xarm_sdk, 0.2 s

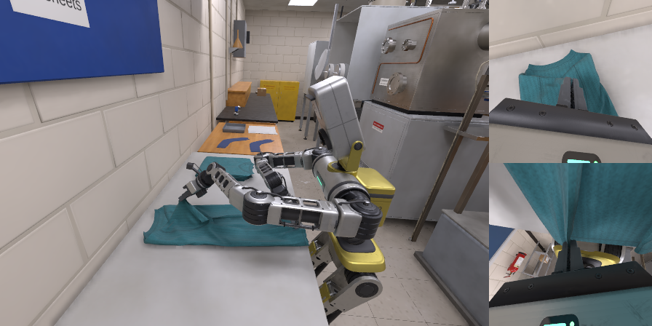R 180 17 905, -50 26 -82, 10 -93 -36, 3. L 664 -35 966, 72 -7 -69, -33 -91 -26, 3. Base. Camera 365 760 1501, 4 -91 -41, -100 -6 4
right.set_servo_cartesian([179.5, 17.2, 905.4, -156.4, 26.1, 17.2])
right.set_gripper_position(20)
left.set_servo_cartesian([664.2, -35.3, 966.1, -159.7, -42.5, -34.1])
left.set_gripper_position(24)
base.move(0.0, 0.0, 0.0)

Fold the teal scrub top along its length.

right.set_servo_cartesian([180.3, 11.8, 896.3, -154.2, 25.7, 18.1])
right.set_gripper_position(2)
left.set_servo_cartesian([665.4, -47.5, 938.9, -157.2, -42.5, -37.7])
left.set_gripper_position(12)
base.move(-0.2, 0.0, 0.0)
